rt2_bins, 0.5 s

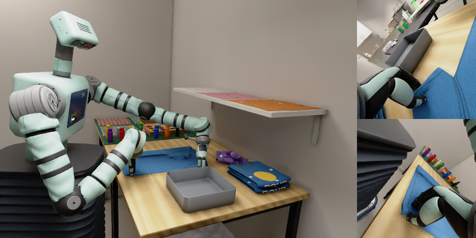R 325 -5 793, 0 0 -100, -12 99 0, 18, tips 12 24 105, 17 54 105, 3 55 105. L 624 30 793, 0 1 -100, 2 100 1, 18, tips 13 -23 105, 18 -51 106, 4 -55 106. Base. Camera 454 -950 1242, 6 97 -22, 100 -6 4

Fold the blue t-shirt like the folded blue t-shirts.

0 127 133 128 128 128 128 249 128 134 128 128 121 127 128 122 128 128 133 128 128 128 128 255 128 122 128 128 136 127 128 135 128 128 128 128
